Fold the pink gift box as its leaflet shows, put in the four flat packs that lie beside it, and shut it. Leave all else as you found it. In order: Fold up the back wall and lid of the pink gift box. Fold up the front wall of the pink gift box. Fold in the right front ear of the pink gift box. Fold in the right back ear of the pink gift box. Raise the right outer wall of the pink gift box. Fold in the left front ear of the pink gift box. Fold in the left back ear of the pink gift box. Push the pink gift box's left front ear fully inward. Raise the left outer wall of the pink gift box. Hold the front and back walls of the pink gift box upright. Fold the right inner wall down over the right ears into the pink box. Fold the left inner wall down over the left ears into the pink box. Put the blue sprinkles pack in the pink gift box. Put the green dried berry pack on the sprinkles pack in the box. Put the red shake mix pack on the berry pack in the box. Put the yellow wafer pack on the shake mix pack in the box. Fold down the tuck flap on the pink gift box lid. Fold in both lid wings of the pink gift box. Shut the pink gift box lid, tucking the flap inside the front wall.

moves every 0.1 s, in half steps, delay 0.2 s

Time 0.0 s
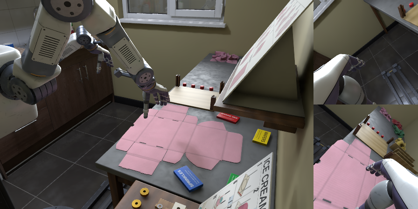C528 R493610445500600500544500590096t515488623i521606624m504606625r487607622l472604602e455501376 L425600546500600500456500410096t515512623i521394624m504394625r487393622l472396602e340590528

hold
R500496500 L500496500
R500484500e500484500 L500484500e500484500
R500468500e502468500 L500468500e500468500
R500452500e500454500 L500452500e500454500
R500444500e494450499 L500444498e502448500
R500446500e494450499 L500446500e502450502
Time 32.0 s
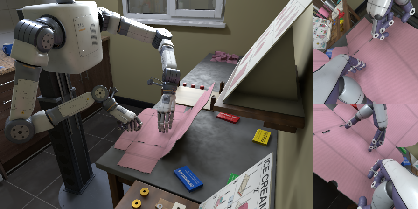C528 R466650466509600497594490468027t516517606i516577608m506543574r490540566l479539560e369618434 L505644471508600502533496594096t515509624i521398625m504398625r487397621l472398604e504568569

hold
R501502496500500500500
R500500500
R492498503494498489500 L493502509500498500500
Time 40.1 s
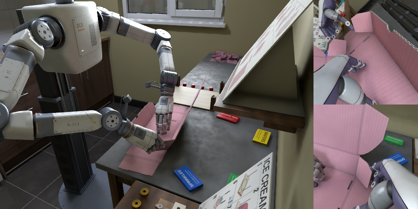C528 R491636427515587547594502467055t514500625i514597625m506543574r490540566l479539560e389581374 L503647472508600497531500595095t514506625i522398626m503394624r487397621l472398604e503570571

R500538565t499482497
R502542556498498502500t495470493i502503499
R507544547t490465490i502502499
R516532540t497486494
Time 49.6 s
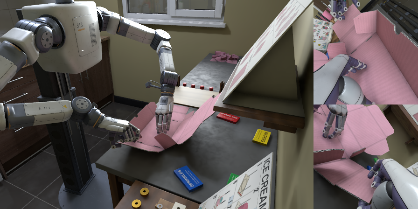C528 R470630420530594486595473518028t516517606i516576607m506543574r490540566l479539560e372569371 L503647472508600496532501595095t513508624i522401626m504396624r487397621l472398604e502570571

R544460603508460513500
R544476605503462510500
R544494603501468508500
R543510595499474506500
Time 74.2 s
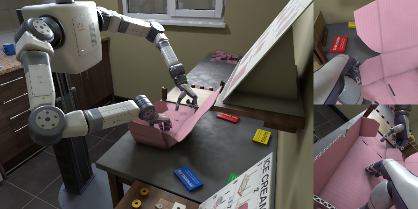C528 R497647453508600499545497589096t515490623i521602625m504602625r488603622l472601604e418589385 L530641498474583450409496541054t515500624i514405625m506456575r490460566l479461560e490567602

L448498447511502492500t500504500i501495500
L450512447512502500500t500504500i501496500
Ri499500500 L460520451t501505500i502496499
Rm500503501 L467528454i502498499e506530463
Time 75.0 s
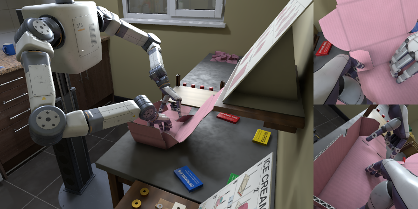C528 R497647453507600498545498589096t515490623i521602625m504603625r488603622l472601604e419590385 L511642482482589458409501541069t515511624i516397625m506456575r490460566l479461560e488582592

L492518487i500494497
L493510497t500498501i499497499
L505496517
L516482538t500492501i499504501
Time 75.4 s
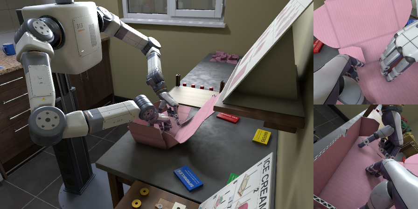C528 R497647453508600499545497589096t515491623i521602625m504602625r488603622l472601604e419590385 L508646478482589458409501541073t515512623i517393623m506456575r490460566l479461560e488585590

L529472558t500488501i499513502
L535472572t500487501
L538480579i500515495e489444562
L538490577i500513489e488446554
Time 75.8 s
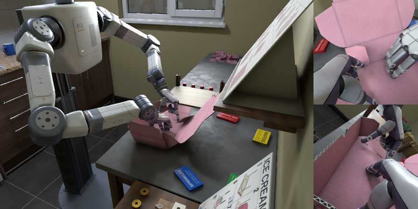C528 R497647453508600499545497589096t515491623i521602625m504602625r488603622l472601604e419590385 L511641487482589458409501541059t515503624i515402625m506456575r490460566l479461560e486578599

L525498561503512495500i501514483
L508502539506524489500t500501497i501509488
L496506525508532485500t500496493i500503494
L493506519508532485500t500491486i500501499
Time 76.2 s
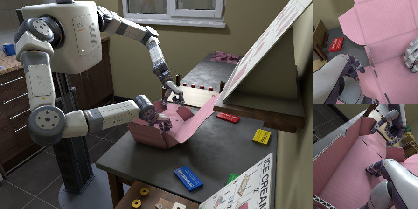C528 R497647453508600499545497589096t515491623i521602625m504602625r488603622l472601604e418589385 L516639501482590460411502545042t516496625i516421611m506456575r490460566l479461560e485569608

L493508519508532485500t500489484
L491508520508534485500t500492492i500503499
L487510520508534487500t499494503i501509497m500500498r500499498l500500498
L485510519508534487500t500500499i500499500m500500499r500499500l501500500
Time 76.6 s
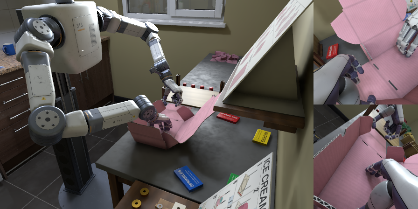C528 R497647453508600499545497589096t515491623i521602625m504602625r488603622l472601604e418589385 L514640506485594469424509564030t516485610i516423608m506456575r490460566l479461560e485563610

Rm500503500 L480512517508534485500t499499498i500501500
R498530498 L478514517508534485500t500501494i499495501m500500501l500500501
R498534498 L478516517508532485500
R498538498 L480518515508532485500
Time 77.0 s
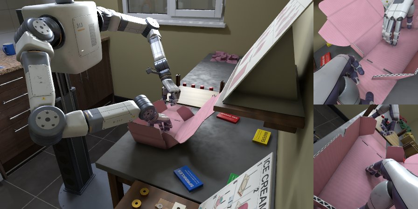C528 R497647453508600499545498589096t515491623i521602625m504603625r488603622l472601604e419589385 L510642510489597478443512581026t515482609i516426607m506456573r490459565l479461560e487558611

R497540496i501500500 L483522509508532485500
L486524502510534486500
R495540497m500503502 L481532495510534486500i500500501
Rm499504502 L480538487510534486500
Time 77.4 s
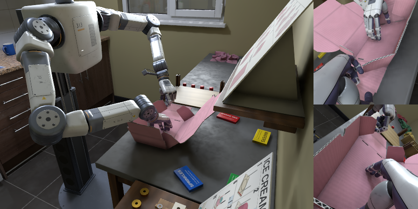C528 R497647453508600498545498589096t515489623i521602625m504602624r488603622l472601604e419589385 L507644514497599484463514592027t516483607i516424606m506456574r490459566l479461560e489553609

Rt502507501 L480534487507524493500i499496503
Rm497504502 Li499494504
Rt504507501i499501499m497503502 Li500499501
R499540496i499500500
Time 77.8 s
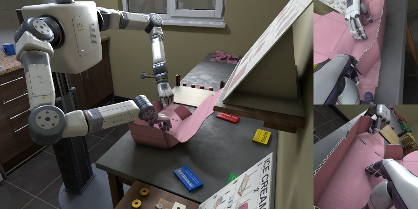C528 R496647453508600499544497590096t512489623i522602625m506603625r488603622l472601604e419590385 L503649513502599489482511598028t516483607i516424608m506456574r490459566l479461560e493554605

Rt505506501i499500500 Li500501499
Rm496501502
Rt506506501
L508504497
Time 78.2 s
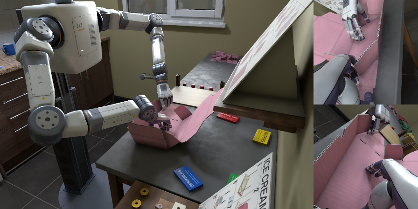C528 R496647453508600499544498590096t513489623i521603625m506604625r488603622l472601604e419589385 L503649513502599489482511598028t516483607i516423608m506456574r490459566l479461560e493553605

Ri499499500m496500502
Rt507507502m495500503
hold
L506504499500502500500
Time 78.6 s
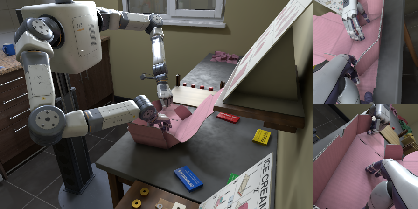C528 R497647453508600499543497590096t513489622i521602625m505603625r488603622l472601604e419590385 L503650512502599489482511598028t516483607i516423608m506456574r490459566l479461560e493553605

Rt508508502i501500500m495501502
L505496479494496501500
L499480438484484502500
Rt508507502m494501502 L501468415474474502500e461590510
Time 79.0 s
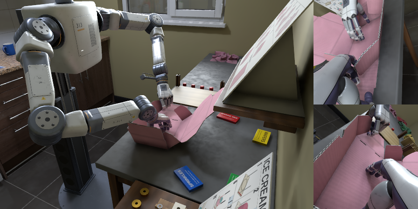C528 R497647453509600500543496590096t513488622i520602625m505602626r488603622l472601604e418590385 L503649512503599489483511598028t516483607i516423608m506456574r490459566l479461560e493553605

L508472422470470503500
Rt509507502 L513484437469470499500
Rm494502501 L513492450473466498500
L505500453482464499500
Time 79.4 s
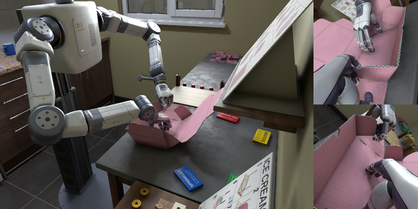C528 R496647453509600500543496590096t513488622i521602625m504602626r488603622l472601604e419590385 L504643497505596473467527590028t516483607i516423608m506456574r490459566l479461560e484572606

L499506454492466503500
L495510454501468510500t501500500
Ri500501500 L494514460509470517500
Rm498499501 L493516469511472521500
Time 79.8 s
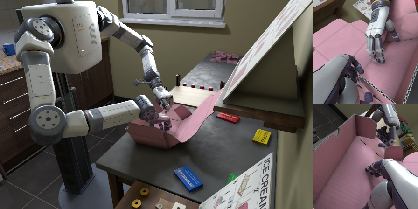C528 R497647453509600499543497590096t514487622i521602625m502604625r488603622l472601604e419590385 L504643488512593465447535577028t515483607i516423608m506456574r490459566l479461560e475589602

Rt508507502m498499502 L492518475511472523500
Rt507507502m499498502 L493516481507474521500
Ri499500500 L492514485503478518500
Rm499498502 L493512491500484512500
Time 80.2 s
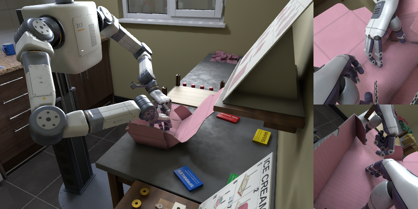C528 R497647453509600499543497590096t514488622i521602625m502604625r488603622l472601604e419590385 L501645483505596473431523568028t515483607i516423608m506456574r490459566l479461560e475595595

Rt506507501
Rm499497502 L509502503500502498500
L522494515500516488500e516472524
Rm499496502 L530488528499528480500t501500500
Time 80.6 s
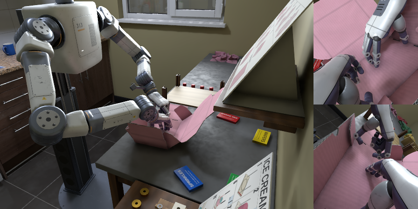C528 R497647453509600499543497590096t514488622i521603625m503604625r488603622l472601604e419590385 L499647481500596474422517560028t516482607i516423608m506456574r490459566l479461560e473598592

Rt505507501m500495502 L533486542496532476500
L528490550497530480500
Rm500494502 L524492553504528489500t499500500
L523496555510526497500
